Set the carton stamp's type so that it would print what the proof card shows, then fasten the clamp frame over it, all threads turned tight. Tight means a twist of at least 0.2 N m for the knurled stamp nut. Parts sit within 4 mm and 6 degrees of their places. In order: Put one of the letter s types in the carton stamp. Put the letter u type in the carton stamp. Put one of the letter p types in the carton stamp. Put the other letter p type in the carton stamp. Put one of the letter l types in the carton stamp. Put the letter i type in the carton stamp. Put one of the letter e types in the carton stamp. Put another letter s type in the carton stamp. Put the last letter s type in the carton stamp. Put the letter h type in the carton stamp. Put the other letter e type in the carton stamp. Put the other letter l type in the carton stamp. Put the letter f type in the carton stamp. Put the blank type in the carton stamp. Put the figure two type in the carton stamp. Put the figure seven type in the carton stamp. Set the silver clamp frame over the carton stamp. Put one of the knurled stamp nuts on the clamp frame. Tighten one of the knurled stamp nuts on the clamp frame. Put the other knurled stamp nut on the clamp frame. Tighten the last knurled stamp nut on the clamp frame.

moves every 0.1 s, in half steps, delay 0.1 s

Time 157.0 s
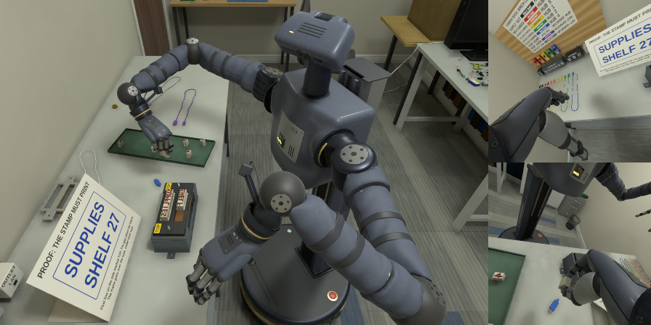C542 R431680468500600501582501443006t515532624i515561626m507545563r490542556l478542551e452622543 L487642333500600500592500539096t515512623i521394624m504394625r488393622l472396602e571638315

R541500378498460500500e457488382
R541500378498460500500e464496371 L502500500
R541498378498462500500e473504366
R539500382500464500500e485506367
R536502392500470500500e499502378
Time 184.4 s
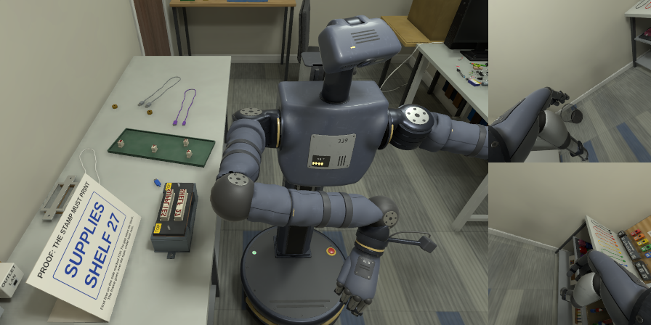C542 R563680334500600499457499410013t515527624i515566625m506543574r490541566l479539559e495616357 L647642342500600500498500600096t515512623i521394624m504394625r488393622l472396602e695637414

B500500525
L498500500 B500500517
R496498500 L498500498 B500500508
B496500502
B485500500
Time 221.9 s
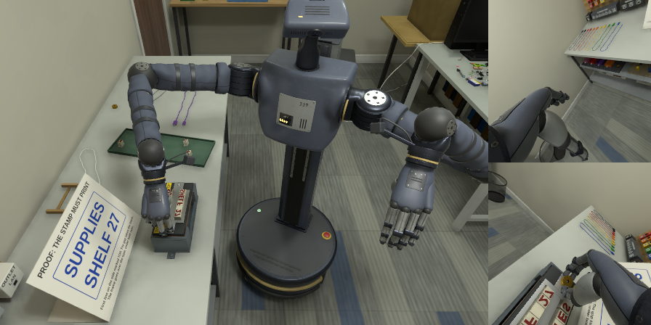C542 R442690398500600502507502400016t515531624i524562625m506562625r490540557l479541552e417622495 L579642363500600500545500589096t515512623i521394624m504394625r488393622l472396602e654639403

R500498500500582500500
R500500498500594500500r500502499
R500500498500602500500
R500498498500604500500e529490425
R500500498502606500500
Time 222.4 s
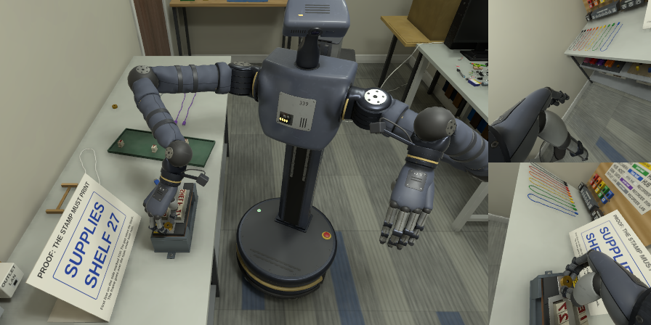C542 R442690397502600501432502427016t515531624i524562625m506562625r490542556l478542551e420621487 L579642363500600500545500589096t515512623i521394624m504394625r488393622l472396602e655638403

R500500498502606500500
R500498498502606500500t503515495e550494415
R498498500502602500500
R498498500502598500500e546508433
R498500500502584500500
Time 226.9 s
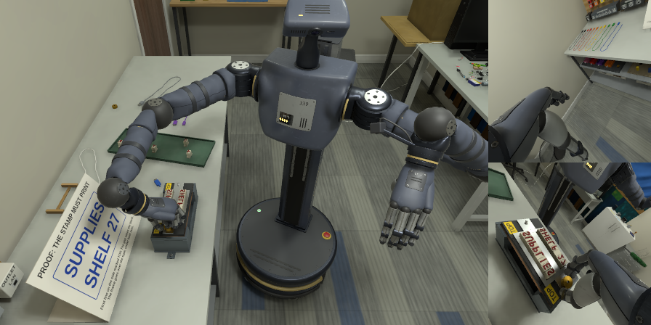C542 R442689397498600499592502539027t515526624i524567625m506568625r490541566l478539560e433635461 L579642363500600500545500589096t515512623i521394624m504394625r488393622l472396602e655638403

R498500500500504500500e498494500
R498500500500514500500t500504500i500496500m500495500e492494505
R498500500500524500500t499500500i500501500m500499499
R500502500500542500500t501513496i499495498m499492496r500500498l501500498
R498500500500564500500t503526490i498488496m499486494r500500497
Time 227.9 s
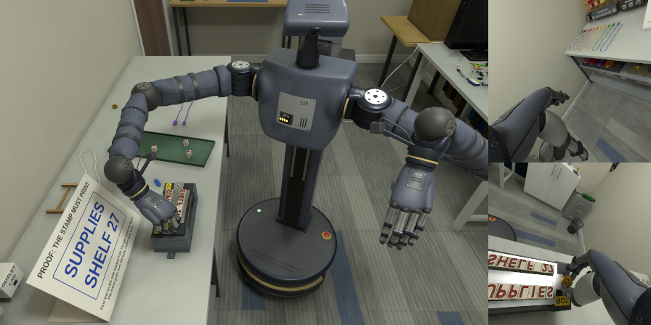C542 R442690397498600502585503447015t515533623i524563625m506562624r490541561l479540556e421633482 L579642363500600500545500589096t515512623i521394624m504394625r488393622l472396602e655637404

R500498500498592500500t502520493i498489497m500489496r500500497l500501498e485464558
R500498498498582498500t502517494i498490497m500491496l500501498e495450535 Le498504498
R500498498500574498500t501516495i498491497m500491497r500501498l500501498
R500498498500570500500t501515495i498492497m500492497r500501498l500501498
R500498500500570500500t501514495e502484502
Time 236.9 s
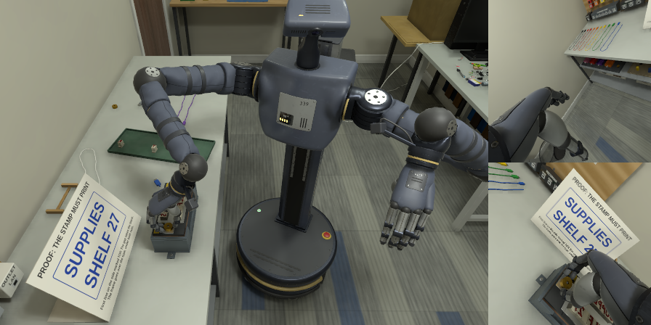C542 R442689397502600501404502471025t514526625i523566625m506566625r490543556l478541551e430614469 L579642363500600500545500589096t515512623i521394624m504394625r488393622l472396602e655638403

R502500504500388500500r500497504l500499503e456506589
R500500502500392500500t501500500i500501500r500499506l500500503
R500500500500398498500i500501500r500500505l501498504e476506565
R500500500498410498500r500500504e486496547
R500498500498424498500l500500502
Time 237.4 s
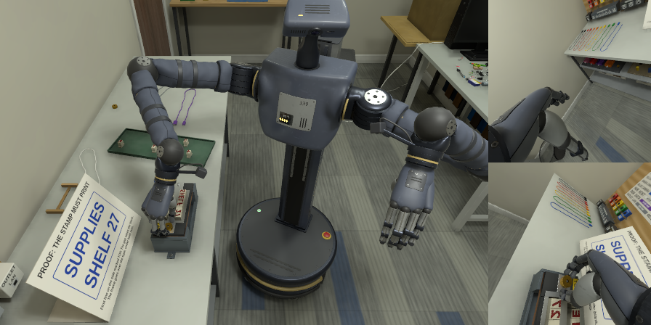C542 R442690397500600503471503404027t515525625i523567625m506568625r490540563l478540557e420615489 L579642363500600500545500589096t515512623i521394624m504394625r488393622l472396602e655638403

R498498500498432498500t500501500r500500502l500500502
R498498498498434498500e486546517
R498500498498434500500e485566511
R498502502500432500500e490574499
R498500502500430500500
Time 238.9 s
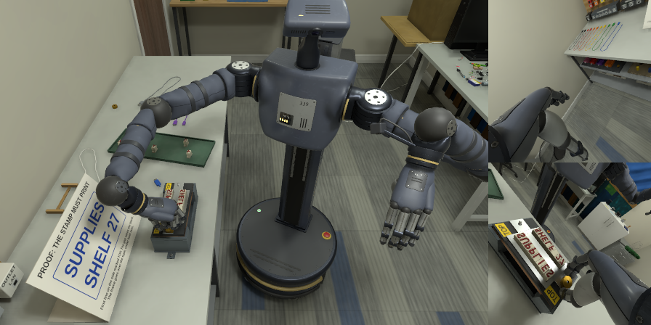C542 R442689397499600499594501535026t515526625i523567625m506568625r490540566l478539559e432635463 L579642363500600500545500589096t515512623i521394624m504394625r488393622l472396602e655638403

hold
hold
R500498500500504502500t500503500i500499500m500498500
R500498500500508502500t500506500i500496500m500495500
R498500500500518500500m500495500
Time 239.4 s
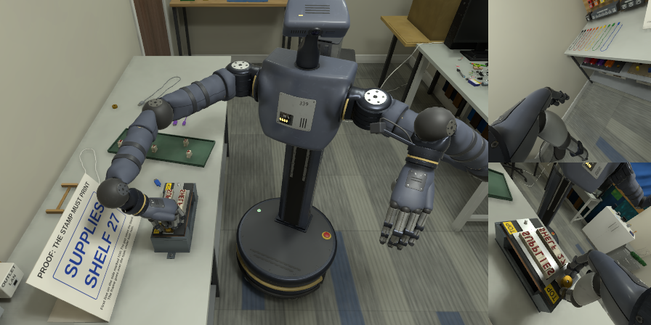C542 R442689397498600499593502538024t515528625i523567625m506566625r490540566l478539559e433635461 L579642363500600500545500589096t515512623i521394624m504394625r488393622l472396602e655638403

R498500500500532500500t500501499i500496500m500496500
R500500500500552500500t500506498i500499500m500497499
R500500500500572500500t501515495i499495498m500492496r500500498l501500498e456496568
R498500500498590500500t502523492i499491497m499489495r500500497
R498500500498602500500r500500497l501500497
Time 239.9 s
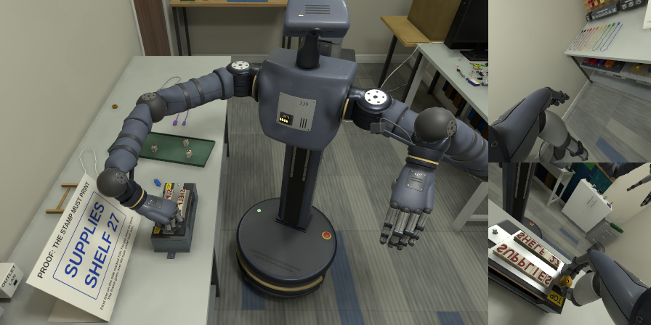C542 R442690397497600501600503493017t515532624i524563625m507564625r490540565l479539558e427635470 L579642363500600500545500589096t515512623i521394624m504394625r488393622l472396602e655638403

R500498500498606498500t503522492i498490497m499488495r500500497e459484594 Le500498500
R500498500498604498500r500500497l500500498
R502498500498596498500t503520493r500500497l500500498
R502498498500586498500t502519494i498491497m500490496r500500497l500501498e490466543
R500498498500578498500
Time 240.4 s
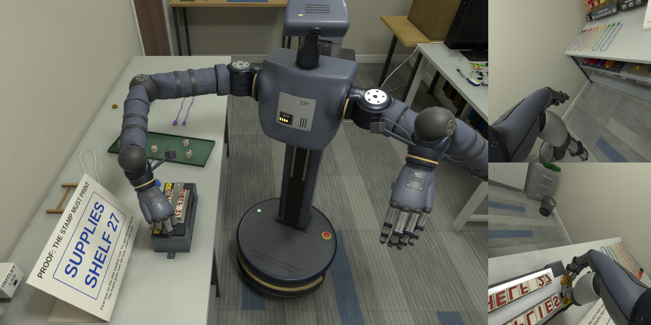C542 R442690398498600502555502416015t515533624i524563625m505563625r490540560l479540554e417631492 L579642363500600500545500589096t515512623i521394624m504394625r488393622l472396602e655638403

R500498498500576500500t502517494i498492497m501492496r500501498l500501498
R500498498500574500500t502516495i499493498m501493497r500501498l500501498
R500498498500574500500t502515495
R500500498500580500500m500493497r500501499l500501499e504500482
R500500498500590500500i498494498
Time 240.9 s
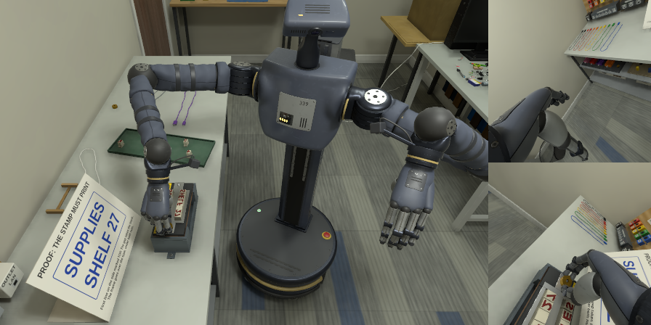C542 R442690398500600503489503401016t515532624i524563625m506563625r490541557l478541552e417623495 L579642363500600500545500589096t515512623i521394624m504394625r488393622l472396602e655638403

R500500496500600500500t502514495r499501499
R500500496500606500500t502514496r499501499
R498500496500610500500e536492412
R498500496502612500500t503517495i499494498r500501499
R498498498502610500500t504519494m500493497e550490409
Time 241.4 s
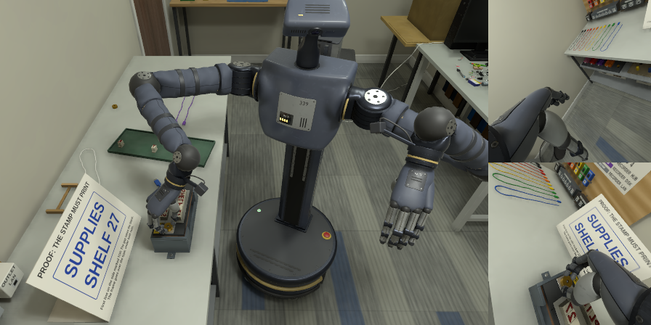C542 R443690397503600500414502449016t514531624i524562624m506562625r490542556l478542551e422623481 L579642363500600500545500589096t515512623i521394624m504394625r488393622l472396602e655638403

R498500498502606502500
R498498498504592502500
R498498500504576500500e536508450
R496500500502550500500t505517494
R496498500502522500500
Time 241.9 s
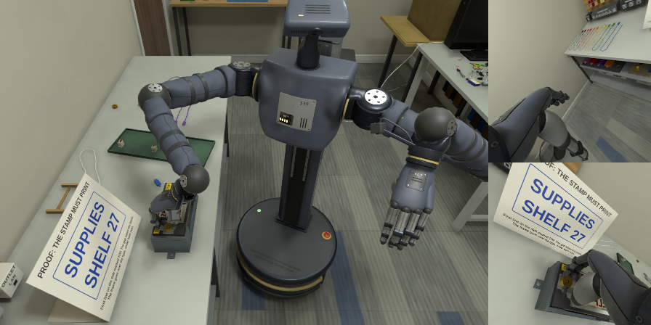C542 R443689397502600499404502528016t513532624i524562624m506563625r490543556l478542551e433624462 L579642363500600500545500589096t515512623i521394624m504394625r488393622l472396602e655638403

R498498500502506500500
hold
R498500500500500500500t506519494i498494498m500492496
hold
hold
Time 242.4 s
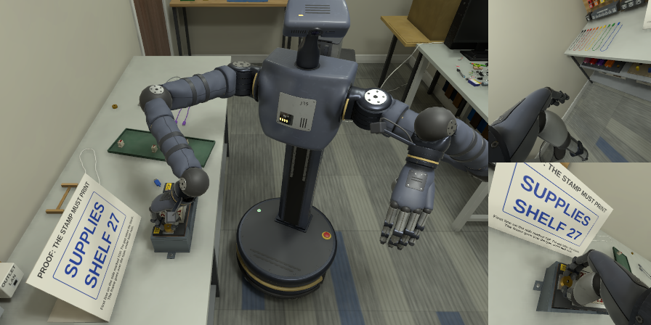C542 R443690397501600498405502533016t514532624i524562624m506563625r490543556l478542551e434624461 L579642363500600500545500589096t515512623i521394624m504394625r488393622l472396602e655638403

Rm500492497
hold
R498500500502494500500t503510497i499496499m500496498
R496500500502482500500t500501500i500499500m500499500
R496498500502464500500t500499500i500501500m500501500
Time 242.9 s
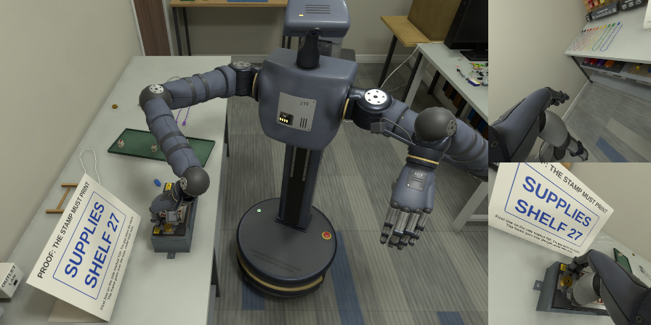C542 R443690397501600498404502529017t514531624i523563625m506563625r490543556l478542551e434624461 L579642363500600500545500589096t515512623i521394624m504394625r488393622l472396602e655638403

R498498500502444500500t500498500i500503500m500503500
R498500502502424500500e468484549
R500500502502408500500i500501500
R500500504502396500500t499500499i500499500
R500502504500388498500t499501499e454504591
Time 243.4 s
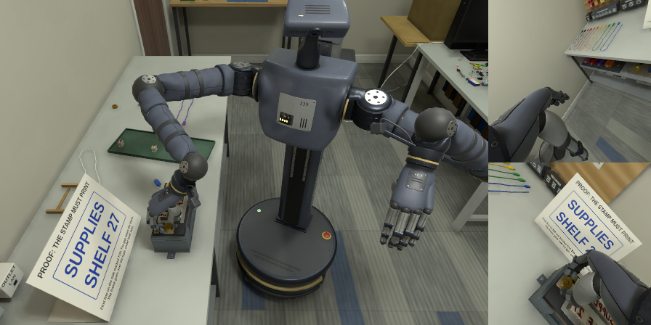C542 R442689397501600501406502466023t515528624i523565625m505566625r490543556l478542551e427621471 L579642363500600500545500589096t515512623i521394624m504394625r488393622l472396602e655638403

R498502504500388498500
R500500502500394500500e469504581
R500500502500400500500e482494562
R500500500500412500500
R498500500498424498500
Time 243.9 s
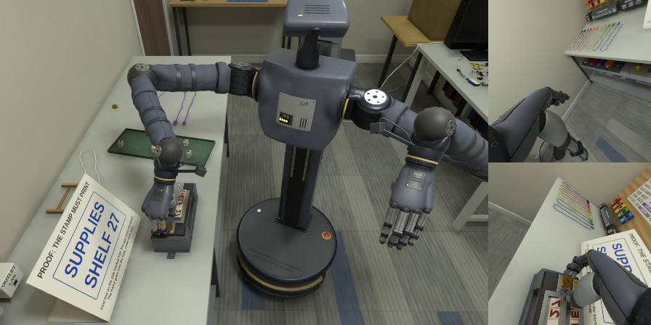C542 R442690397500600503475503403023t514528624i523565625m505566625r490543556l478542551e418621491 L579642363500600500545500589096t515512623i521394624m504394625r488393622l472396602e655638403

R498498500498430498500t500499501r500500501l500500501
R496498500498430498500r500499501l500499501
R498500500500430498500
R498500500500430500500r500500501l500499501e499542488
R500502500500424500500r500500501
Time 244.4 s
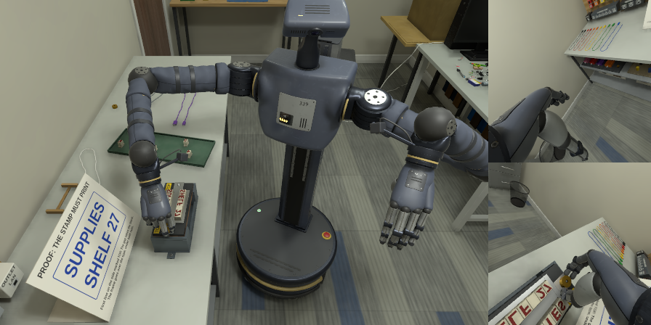C542 R442689397499600502539502408024t514527625i523565625m505566625r490542557l478541552e417626495 L579642363500600500545500589096t515512623i521394624m504394625r488393622l472396602e655638403

R498502502500414500500
R500500500500406500500
R500500500500398500500e529516419
R500500500498392500500
R500500500498394502500
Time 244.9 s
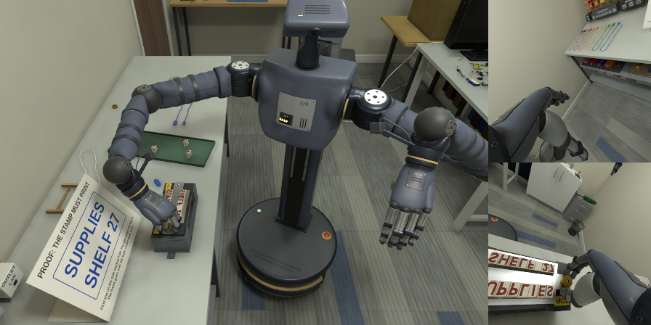C542 R442689397498600501595502468024t514527625i523566625m505566625r490542558l478541553e421635482 L579642363500600500545500589096t515512623i521394624m504394625r488393622l472396602e655638403

R500502500500404502500
R498500500502422502500e551494423
R498500500502442502500
R498500500500468502500
hold
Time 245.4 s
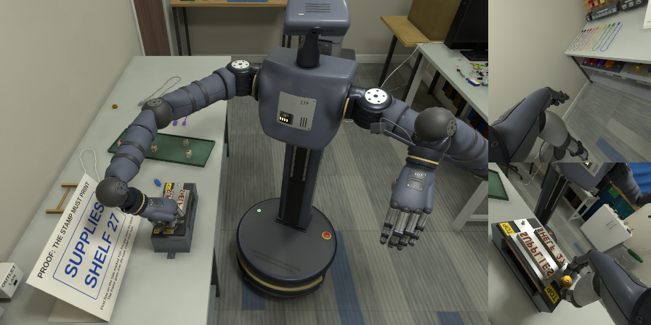C542 R442689397499600499593501538024t514527625i523565625m505566625r490542558l478541553e433635461 L579642363500600500545500589096t515512623i521394624m504394625r488393622l472396602e655637404

hold
hold
hold
hold
hold
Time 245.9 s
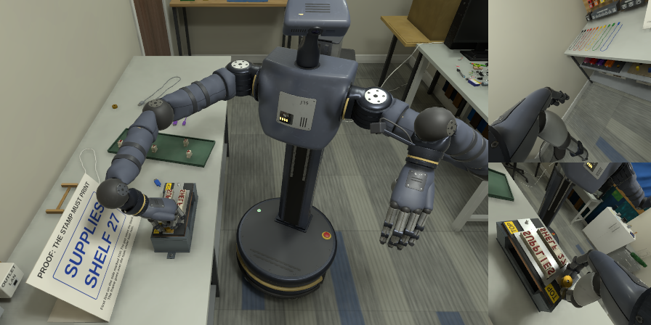C542 R442689397498600499592502539024t514527625i523565625m505566625r490542558l478541553e434636460 L579642363500600500545500589096t515512623i521394624m504394625r488393622l472396602e655637404

R500500498
hold
hold
R502500500500504500500t501503500i500502501m501499501r500499505l501499505
R502500500500508500500t501505500m501496501r500498508l501498507
R500500500500518500500m501495500r500499507
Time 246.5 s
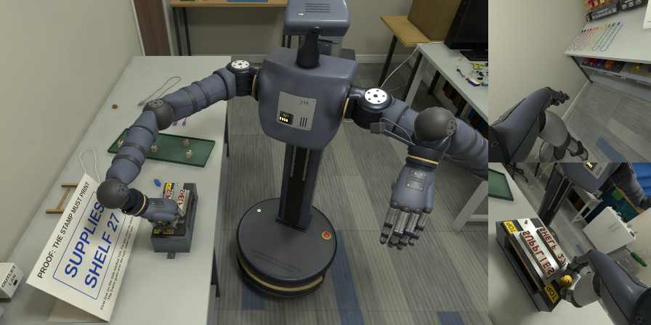C542 R442689397498600499592502538023t514528625i524566625m506566625r490541559l478540554e434636460 L579642363500600500545500589096t515512623i521394624m504394625r488393622l472396602e655637404

R500500500500532500500t501509498i500495499m500496498r500500503l501500502
R500500502500552500500t502515495i499491498m499494497r500501498l501501498
R500500502500572500500t502513496i499493498m499496498r500500497e456496566 Le502500500
R500500502500590500500t503513496m500496498r500500497l501500497
R500498502500602500500t503514495i499493498m500495498r500500497l500500498
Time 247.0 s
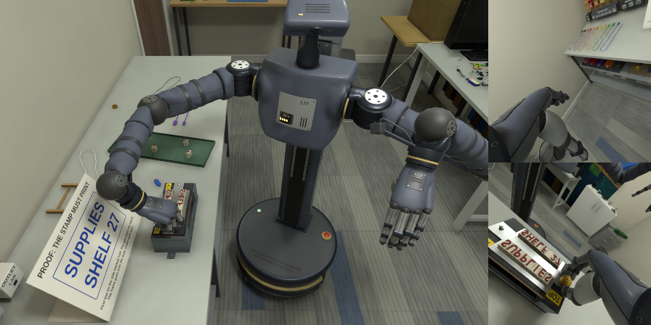C542 R442690397497600501600503501016t514532624i524564625m506563625r490541564l479540558e427636470 L579642363500600500545500589096t515512623i521394624m504394625r488393622l472396602e655637404

R502498500498608498500t503516495i499492498m500494498r500500497l500500498e457484594
R502498500498608498500t503518493i499491497m500493497r500500497l500500498 Le496508496
R502498500498598498500t503519493i499490497r500500497l500501498
R502498500498586500500t504517494i499491497l500501498
R504498498498576500500t504518493i498491497r500501498l500501498e495462531
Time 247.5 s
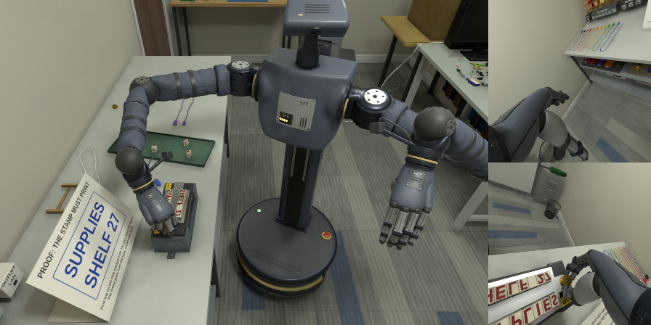C542 R442690397499600502560503420015t514533624i524564625m506562624r490540559l479540554e417631491 L579642363500600500545500589096t515512623i521394624m504394625r488393622l472396602e655638403

R504498498498572498500l500501498
R502498498500572498500t504520493r500501498
R502498498502574500500t505522492i498490497m499493497r499501499l500501499
R502498498502580502500t505523492m499492497r499501499e506498477
R502498498500590502500r500502499
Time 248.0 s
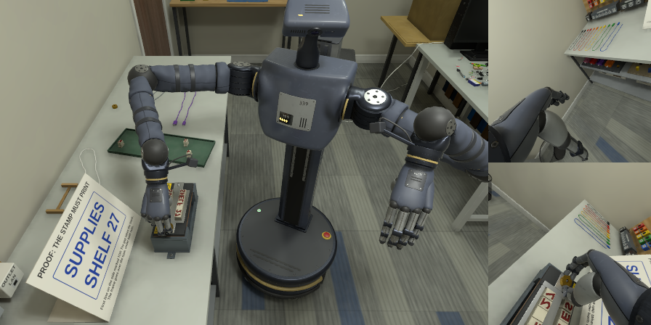C542 R442690397501600502496502400015t513532623i524564625m506562624r490542556l478542551e417624495 L579642363500600500545500589096t515512623i521394624m504394625r488393622l472396602e655638403

R502498496500600500500
R499498494500608500500t505521492m500493497
R499498494502610502500e536494410
R499498494502610502500t506520493i499491497m500494498
R497498494502608502500e550492409
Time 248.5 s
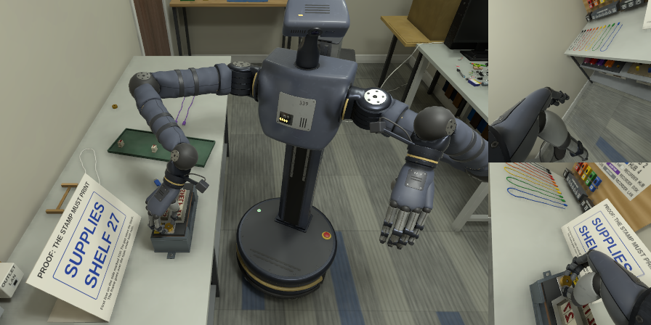C542 R443690397503600501419503442015t513532624i523563625m506562624r490543556l478542551e422624480 L579641363500600500545500589096t515512623i521394624m504394625r488393622l472396602e654638403

R498498496502606502500t506519494i499492498m500495498
R498498496502592502500e546502431
R498500496502576500500
R498498496502550500500t506518494e527494467
R498498496502522500500t506517494i499493497m500495498
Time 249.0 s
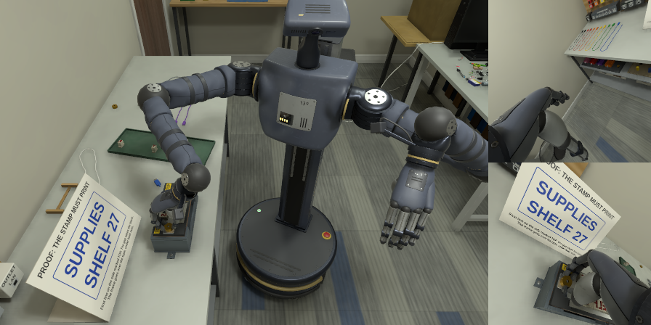C542 R443690397502600499403502524016t513532624i523563625m506562624r490543556l478542551e433625462 L579642363500600500545500589096t515512623i521394624m504394625r488393622l472396602e655638403

Rt506516495i499493498
Rm500495498
R500500500500500500500t507519494i499491498m500494498
hold
R498500498
